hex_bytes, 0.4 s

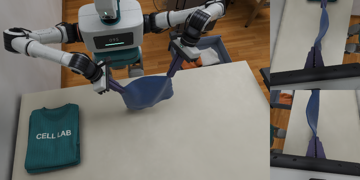R -77 786 406, 52 85 2, 10 -4 -99, 3. L 147 727 455, -28 92 -28, -48 12 87, 3. Base. Camera 1871, -2 89 46, 100 2 0

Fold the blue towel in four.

82B7656377FF629761FFF7C885A830668883A88FFF800800800
